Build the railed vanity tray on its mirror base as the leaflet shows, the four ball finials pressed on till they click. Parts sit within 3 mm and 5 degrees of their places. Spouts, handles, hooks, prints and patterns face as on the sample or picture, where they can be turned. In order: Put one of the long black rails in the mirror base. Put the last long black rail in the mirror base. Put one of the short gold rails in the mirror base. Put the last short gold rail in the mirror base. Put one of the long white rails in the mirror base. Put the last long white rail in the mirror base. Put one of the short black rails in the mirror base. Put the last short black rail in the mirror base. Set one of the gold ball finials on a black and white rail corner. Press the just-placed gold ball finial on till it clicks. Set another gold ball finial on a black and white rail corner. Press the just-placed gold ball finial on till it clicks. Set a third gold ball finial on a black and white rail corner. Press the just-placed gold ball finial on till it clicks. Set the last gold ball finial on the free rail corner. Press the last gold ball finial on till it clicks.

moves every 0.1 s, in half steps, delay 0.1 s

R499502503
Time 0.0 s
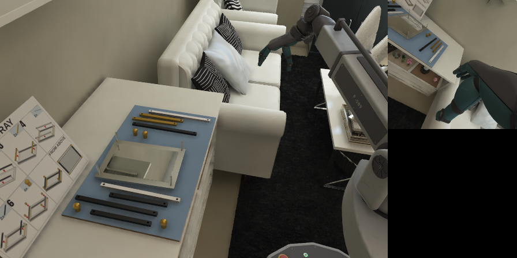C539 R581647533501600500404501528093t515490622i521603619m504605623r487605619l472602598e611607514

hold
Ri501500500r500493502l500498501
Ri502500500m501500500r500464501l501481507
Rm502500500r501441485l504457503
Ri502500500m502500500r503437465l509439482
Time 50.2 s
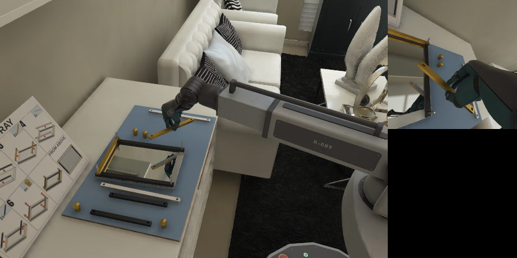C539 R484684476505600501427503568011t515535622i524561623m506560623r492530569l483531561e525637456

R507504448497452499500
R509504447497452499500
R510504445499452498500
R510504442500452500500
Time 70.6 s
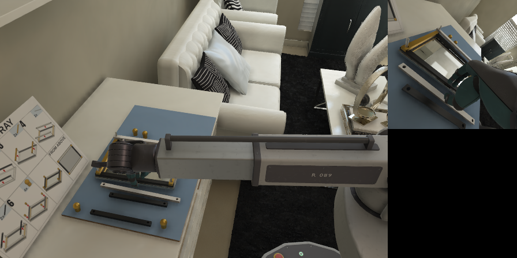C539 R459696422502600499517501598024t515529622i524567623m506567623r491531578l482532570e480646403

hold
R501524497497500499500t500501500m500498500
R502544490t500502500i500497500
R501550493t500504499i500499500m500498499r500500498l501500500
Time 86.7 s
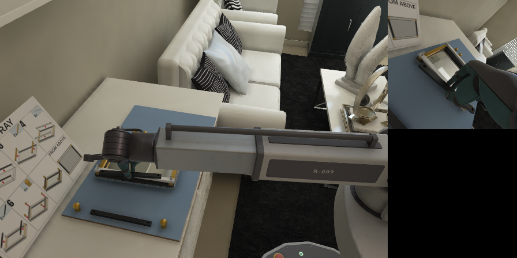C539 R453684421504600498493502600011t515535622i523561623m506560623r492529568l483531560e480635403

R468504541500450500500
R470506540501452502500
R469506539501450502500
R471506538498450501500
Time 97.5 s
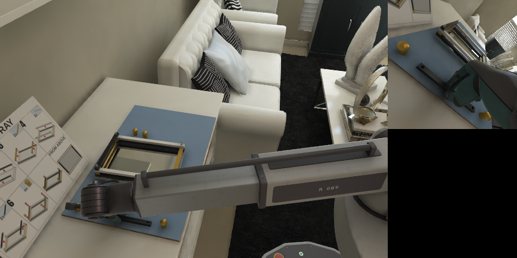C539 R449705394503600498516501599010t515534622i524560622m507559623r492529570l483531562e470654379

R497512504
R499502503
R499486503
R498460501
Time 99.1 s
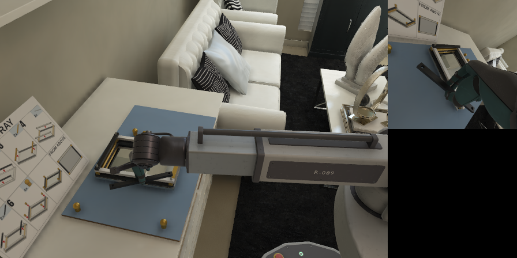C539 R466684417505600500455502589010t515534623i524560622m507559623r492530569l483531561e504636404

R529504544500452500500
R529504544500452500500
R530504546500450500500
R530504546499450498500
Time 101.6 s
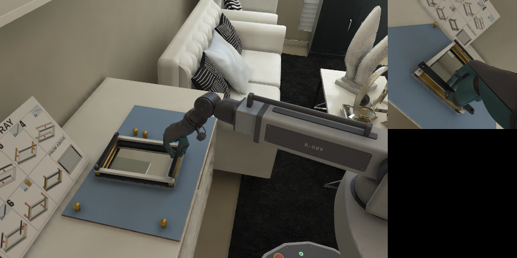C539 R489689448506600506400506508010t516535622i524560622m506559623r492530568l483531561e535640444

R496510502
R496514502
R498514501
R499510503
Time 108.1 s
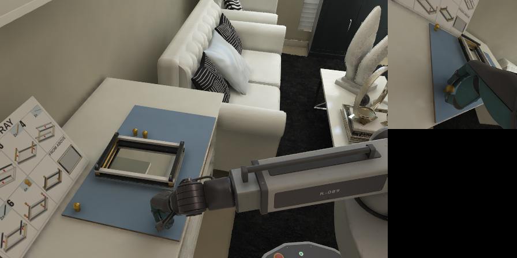C539 R483703388500600500435500576018t515531622i524564623m506564623r492531578l482532570e526650382

Rt500499500i500496499m500496500
Rt500501500i500499500m500501500
Rt500506498m500499499r500500499
Rt501510497i500499500m500498499r500499496l501499497
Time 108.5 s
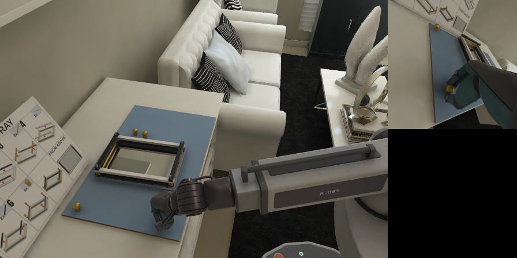C539 R483703388500600500435500576017t515531622i524563623m506563623r492531578l482532570e526650382

Rt501508497i499497499l502499496
Rt501507498i499496499m500495498r500499496
Rr500499496l502499496
Rr500499496l501499496
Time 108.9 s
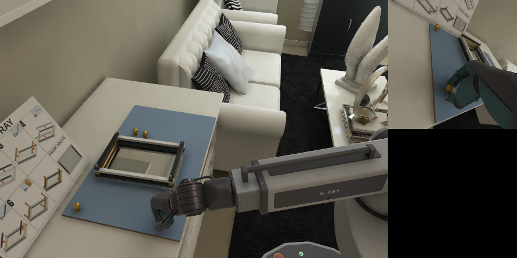C539 R483703388500600500435500576015t515533621i524563623m506563623r492530574l483531566e526650382

Rr500499496
R498502501m500496499r500499496l501500497
R498486501r500499496
R497466504
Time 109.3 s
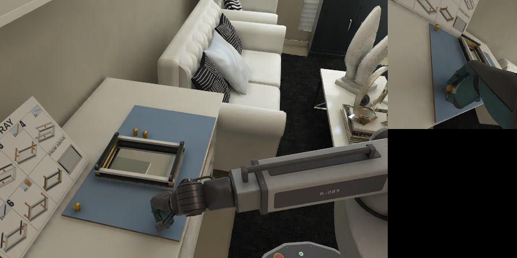C539 R483701388500600500435500576015t515533622i523563623m506563623r492529570l484530561e526649381

R498442505r500500496l500501499
R497428512
R498432543500506500500
R499448578500514500500r500500497l500500499
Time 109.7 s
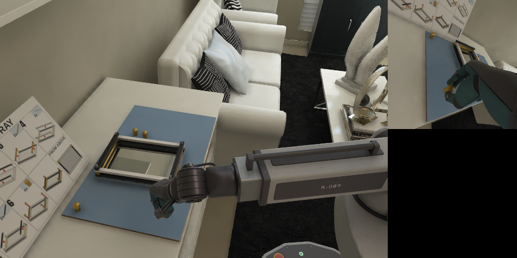C539 R483689390500600500435500576015t515533622i523563623m507563623r492529568l483531559e526640382

R503474605502522499500
R505496615504526500500
R507506609504526500500
R510508597504522498500
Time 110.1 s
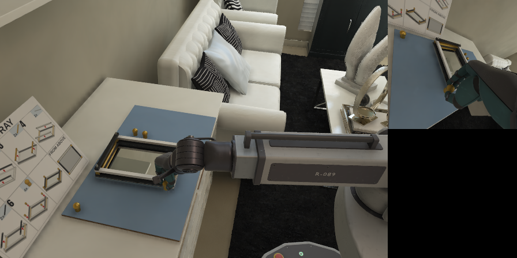C539 R484683414500600502450498587015t515533622i523563623m507563623r492529566l483531558e525635399

R510508577504514498500
R507510557502508499500
R503510530
R499508512
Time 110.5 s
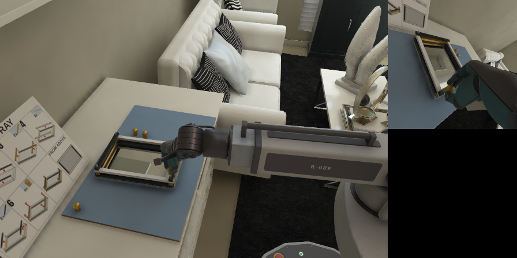C539 R486684426500600503457498590015t515533622i523563623m507563623r492529566l483531558e525636408

hold
hold
R496510502498500492500
R492516502496500486500
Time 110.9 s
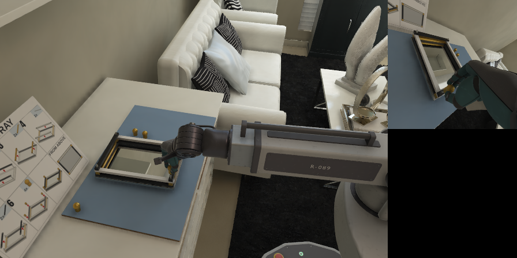C539 R486684426502600503457499590015t515533622i523563623m507563623r492529566l483531558e524636408

R492518502498500490500
R496516502
R498516501
R496514502
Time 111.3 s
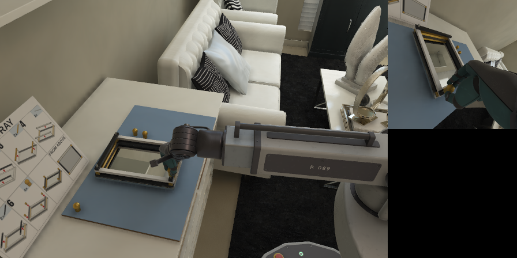C539 R486687426506600502457501590015t515533622i523563623m507563623r492529566l483531558e521638408

R497514504
R497516504499500498500
hold
hold
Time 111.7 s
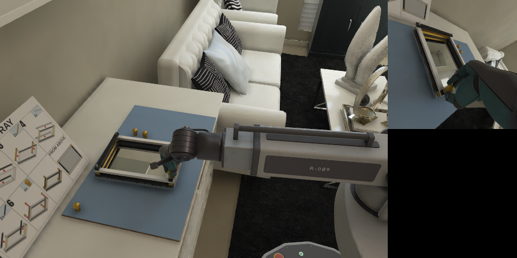C539 R486689426507600502457501590015t515533622i523563623m507563623r492529566l483531558e521640408

hold
R498506501t501505499i500497500m500497499
R499508503498500501500t500502500i500499500m500499500
R500508504497500508500t500499500i500501500m500501500r500500499
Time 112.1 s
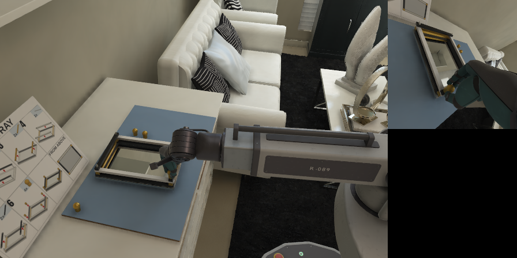C539 R486689426506600501457502590016t515532622i524562623m507563623r492529566l483531558e521640408

R501508506497500512500r500500501
R500504504498500510500t500499500i500502500m500502500r499500500
R497500504i500502500r500500499
R497494504t500497500i500504500m500503500r500500499
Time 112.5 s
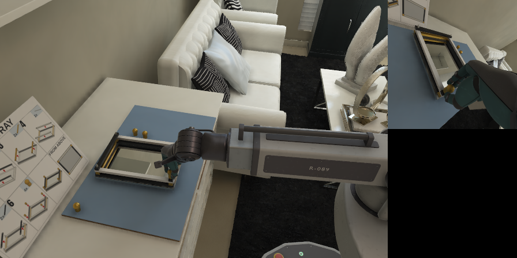C539 R486689427500600500457500590019t515530622i524564623m507564623r492529567l483531558e524640409

R499490503t500503500i500497500m500498500r499502511l499502513
R498486501t500506500i500493499m500495500
R496484502t500506500i500494499
R496488502t500505500i500496499m500495500r500501503l500501504
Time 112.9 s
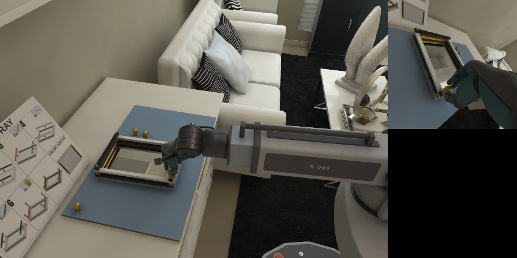C539 R486686427500600500457500590012t515534622i524560622m507561623r491531578l482532570e524637409

R497492504t500504500i500497499m500496500
Rt501511496i499494499m499494498r500500498l501500499
Rt500501500i500504501m500499500r500500499l501500500
R498506501t500500501i500502500m500499500
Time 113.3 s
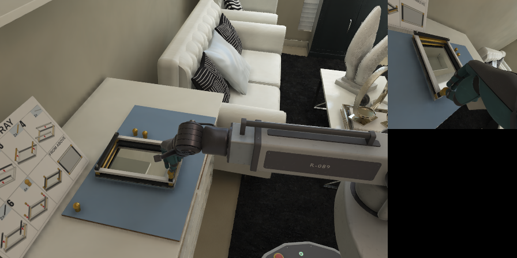C539 R486684427500600500457500590000t515541621i523556621m506556622r491531578l482532570e524636409

R498508501t499497502i501501500
R496512502t501512494i499491497m499494497r500499498l500500499
R497516504t500500499i500504501m500500501r499500500l500500501
R499518503i500503501m500501501r500501500
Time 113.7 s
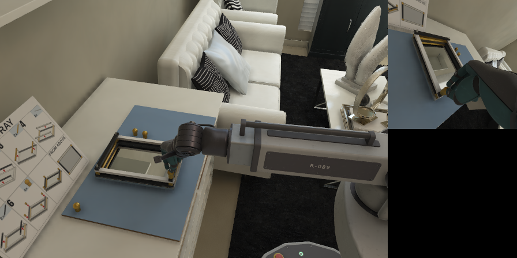C539 R486685427500600500457500590000t515543620i523555621m506554621r491531577l482532569e524637409

R497520504t500495502r500500501
R497524504t500495502i500499500
R496524502
R496526502i500497500r500500499
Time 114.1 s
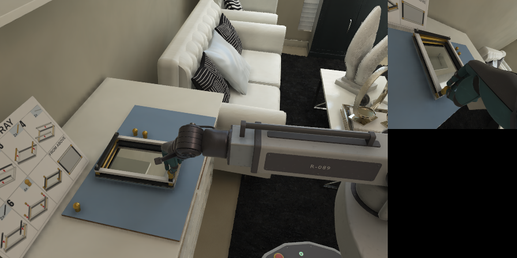C539 R486687426500600500457500590004t515539620i524559622m506557623r491531579l482532571e524638409

R495526503t501505499m500495498r500500498l501500499
Rr500499497l501500498
Rr500499496l501500497
Rr500499496
hold
R495526504i499500500r500500497l501500499
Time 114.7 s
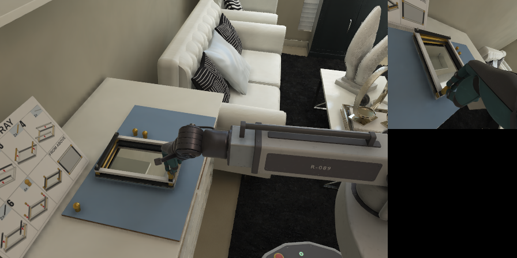C539 R486687426500600500457500590003t515539620i524558622m506557623r491530575l482532567e524638409

R495530504
R497534504
hold
Ri500499500
hold
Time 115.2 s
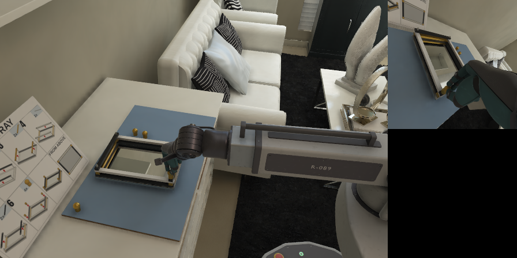C539 R486687426500600500457500590004t515539620i523558622m506557623r492531574l482531566e524639409

hold
R495526504t501503500i499500500m500496498r500500499
R495518504t500498501i500503500m500502499r500500501l500501502
R495516504t500492502i500507501m500508500r500501503
R497514504t500490502i501508501m500510500l500501502
Rt501489503m500509501r500501503l500501502
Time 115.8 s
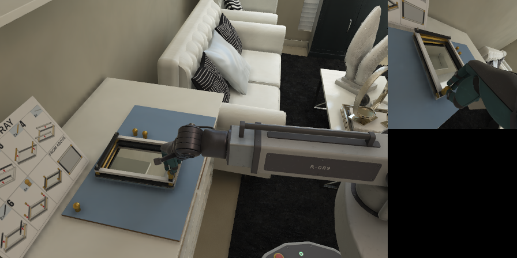C539 R486687427500600500457500590009t514537619i523562623m506561622r492531576l482532567e524638409

R499514503t501489503m500504500
R498512501t501493502l500500503
R498512501t500499500
R498512501t500502500
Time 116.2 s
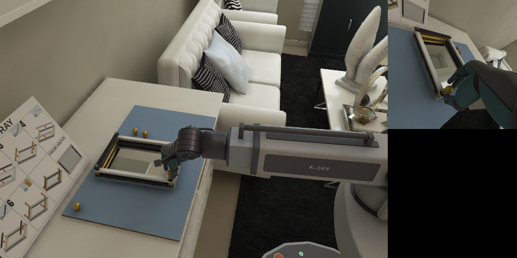C539 R486689427500600500457500590027t515525623i524566623m506567623r492532578l482532570e524640409

R499512503t500503499
hold
hold
R496504502t500502500i500498500m500499500
Rt500505500i500495499m500495500
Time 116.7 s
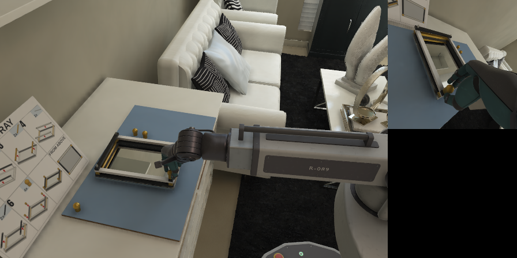C539 R486690427500600500457500590023t515528622i524566623m506567623r492532578l482532571e524641409

Ri500494499
Rt499500500m500495500
Rt500499500i500498500m500495500
Ri500503500m500495500
Rm500497500
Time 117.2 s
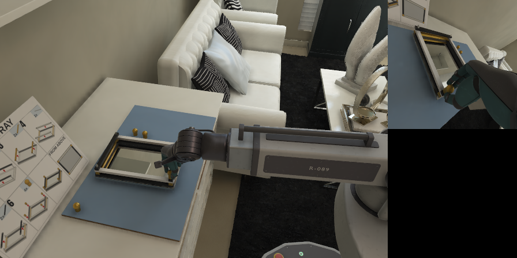C539 R486690427500600500457500590017t515529622i524561623m506560623r492532578l482532571e524641409

Rt500507498i499501500m500499499r500499498l501500499
Rr500499496l501499497
R498502501i500498500l501499496
R499498503t500505499m500498499r500499496l501499496
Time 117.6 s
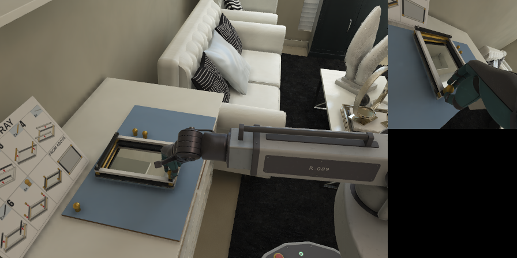C539 R486690427500600500457500590017t515530622i523563623m506560623r492531577l482532569e524641409

R497494504t500504499m500497499r500499496l501500497
R497494504r500499496l501500498
R496498502r500499496l501500498
Rt500505499
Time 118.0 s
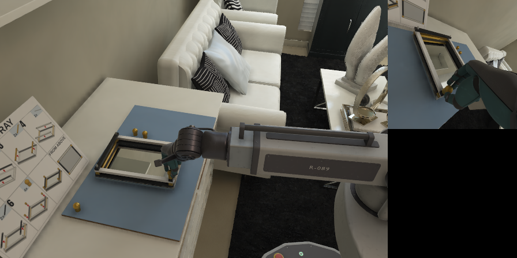C539 R486688427500600500457500590015t515531622i524562622m506560623r492530572l483531565e524639409

hold
Rt501504499
Rt501503499
R497504504t500501500m500499500r500500499
R497502504t500499500m500501500r500500501l500500501
R496500502i500501500r500500501l500500501
R498500501t500499500i500502500m500502500r499500500l500500501
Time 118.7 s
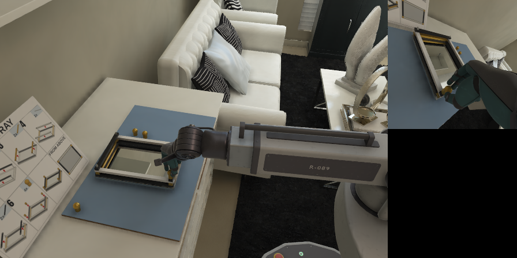C539 R486687427500600500457500590016t515531622i524562622m506560623r492530571l483531564e524639409

R498496501t500499500m500502500r500500499l500500499
R497492504t500496500i500506500m500507500r500501502l500501502
R497486504t500493500i500509500m500510500r500501503l500500504
R499484503
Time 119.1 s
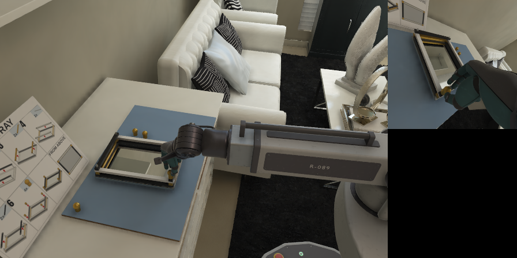C539 R486685427500600500457500590022t515529622i524566622m506565623r492530572l482531564e524636409

R498486501i500504500r499501503l500500504
R496488502r499501503
R496492502
R497496504l500501502
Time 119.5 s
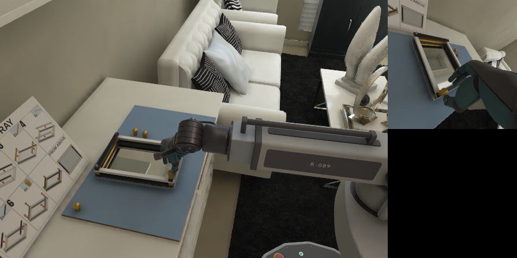C539 R486682427500600500457500590033t515524622i524572622m506571623r491531576l482531568e524634409

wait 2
Rl501501501
hold
R494504501
R474504492499498498500
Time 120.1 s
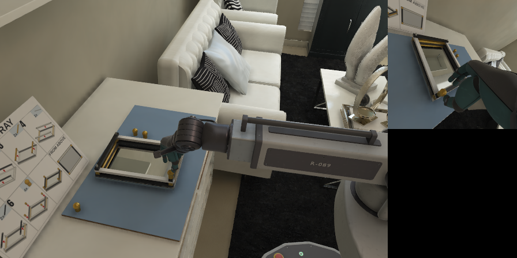C539 R486681427500600500457500590033t515523622i524572622m506571623r491532578l482532570e524633409

R449504484499496498500
R425504476500488500500
R409504472500480500500
R399504468498474501500
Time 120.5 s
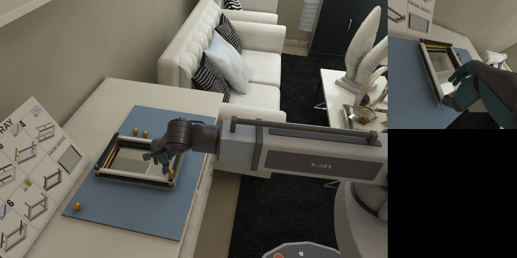C539 R474681422500600500451500587033t515523622i524572622m506571623r491532578l482532570e512633407

R393504464498470501500
R389504461499466503500
R390504463499466503500
R391504465498466501500
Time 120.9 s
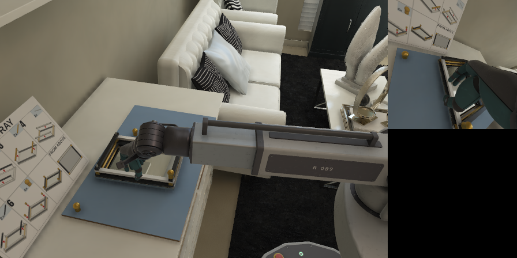C539 R452680415500600500433500575033t515523622i524572622m506571623r491532578l482532570e494633404

R390504463500464500500
R390512463499466503500
R393524464499470503500
R409542472498478501500
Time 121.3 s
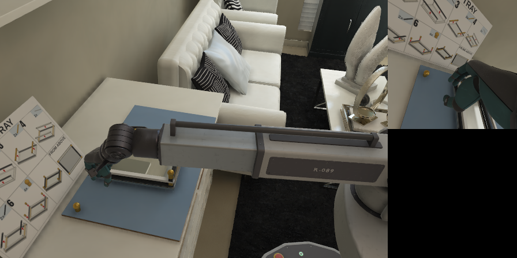C539 R430682406500600500417500556033t515523622i524572622m506571623r491532578l482532570e475635402

R427554477498484501500
R451556485499492503500
R470552492
R486534498
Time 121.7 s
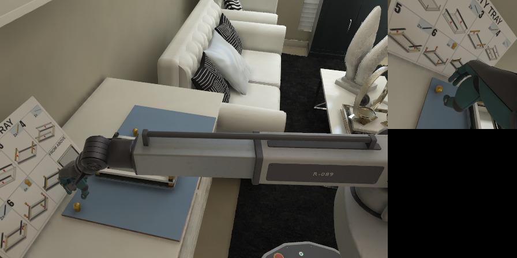C539 R416691401500600500412500548033t515523622i524572622m506571623r491532578l482532570e465644400

hold
hold
hold
R493524503499498498500
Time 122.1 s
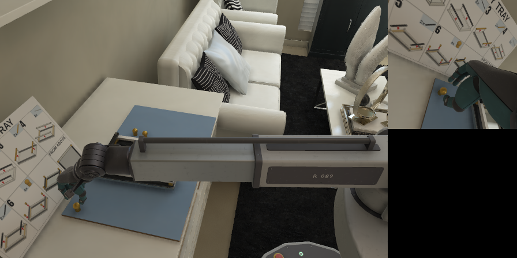C539 R415694401499600500412499548033t515523622i524572622m506571623r491532578l482532570e465645400

R490542502
R492546502
R496540500
R498526501
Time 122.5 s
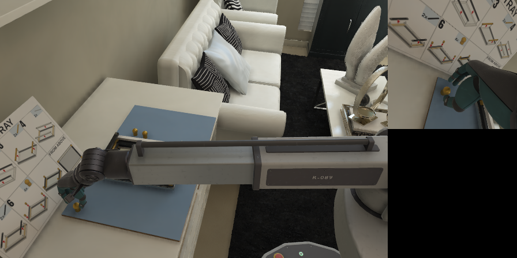C539 R414701401500600500412500547033t515523622i524572622m506571623r491532578l482532570e464652400

hold
hold
Rt500502500i500501500m500498500
Rt500505500i500498500m500495500
hold
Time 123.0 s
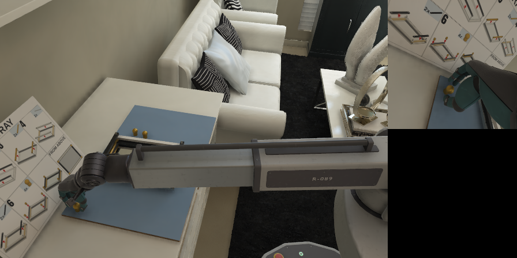C539 R414703401500600500412500547031t515525622i524572622m506570623r491532578l482532570e464652400

Rt500505500m500495500
Rt500504500i500498500m500495500
Rt500504500i500498500m500495500
Rt500504500m500495500
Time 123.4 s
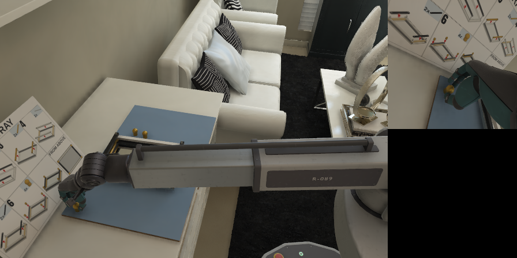C539 R414703401500600500412500547021t515530622i524569622m506563623r491532578l482532570e464652400

Rt500504500i500498500m500497500
Rt500499500m500501500
Ri500498501
Rm500500499
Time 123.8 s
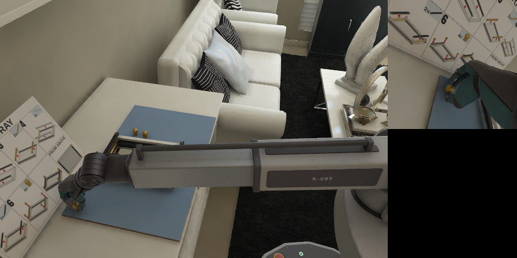C539 R414703401500600500412500547020t515530622i524567623m507563623r491532578l482532570e464652400

Ri500496500
Ri500493499
Ri500493499
hold
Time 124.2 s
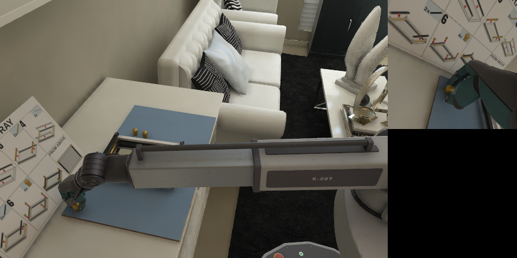C539 R414703401500600500412500547018t515529622i524562623m506563623r491532578l482532570e464652400

Rt500502499i500501500
Rt501507498i499500500m500498499r500499498l501500499
Rr501499496l501500497
Rt500505499i499498500l501499497
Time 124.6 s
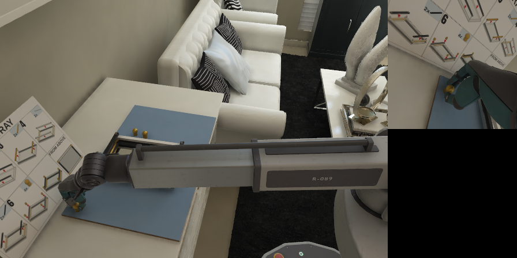C539 R414703401500600500412500547016t515531622i523562623m507562622r491531577l482532569e464652400

Ri500497499r500499496l501499497
Rr500499496l501500497
Rt500505499m500498500r500499496
Rr500499496l501500498
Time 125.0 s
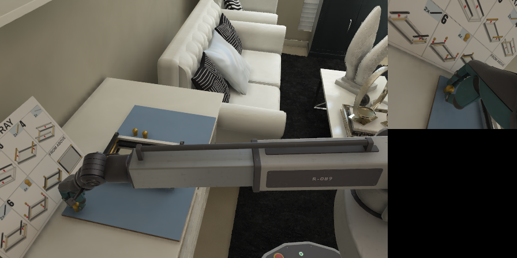C539 R414703401500600500412500547016t515531622i524562622m507562622r492530573l483531565e464652400

R497502504r500499496l501500498
R497486504i499497500m500497499r500499496
R499466503l501500499
R499444503r500500497
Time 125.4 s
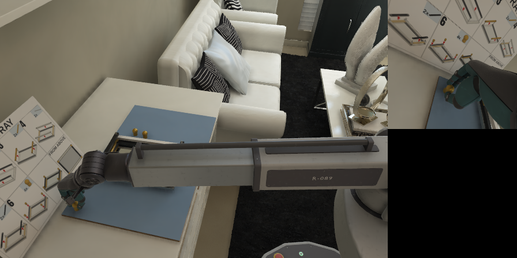C539 R414699401500600500412500547016t515532622i524562623m507562623r492529570l483531562e464649400

R500430509t501506498i500496499l501500499
R506430537r500500497
R515442570502498499500t501507498m499497499
R521468596503496501500i499496499m499496499r500500497
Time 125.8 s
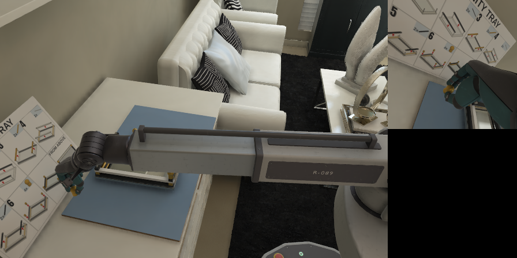C539 R416684408500600500412500547015t515532622i524561623m507562623r492529568l483531561e466636407

R525492610501496502500l501500499
R522506604501496502500r499500497
R521508596
R516508572
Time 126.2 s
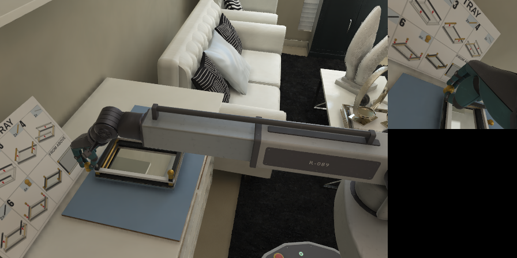C539 R421682429498600501411498545015t515532622i524561623m506561623r492529566l483531559e471636425

R512508554502500499500
R505508529
R501506511
hold
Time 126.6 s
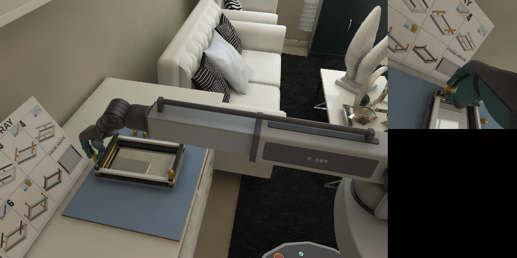C539 R423683437498600502411498545015t515532622i524561623m506561623r492529566l483531559e473637431

hold
R496514497505498497500
R495522494508498494500
R496524495506500495500
R497518499
